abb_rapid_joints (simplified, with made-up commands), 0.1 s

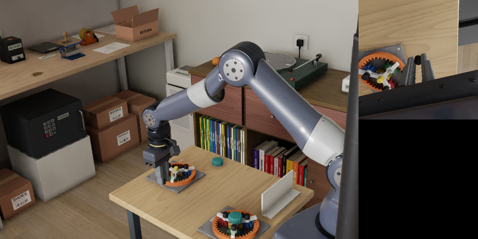R joints -27 57 62 0 61 6, 567 259 869, 0 0 -100, -36 93 0, 14. Torso joints 508. Base. Camera -570 826 1670, 79 -44 -43, -52 -85 -7
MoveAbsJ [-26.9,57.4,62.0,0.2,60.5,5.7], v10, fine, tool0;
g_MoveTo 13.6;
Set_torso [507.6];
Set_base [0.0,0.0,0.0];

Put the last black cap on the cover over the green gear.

MoveAbsJ [-22.7,58.3,59.2,0.1,62.5,1.6], v300, fine, tool0;
g_MoveTo 0.0;
Set_base [0.0,0.1,0.0];
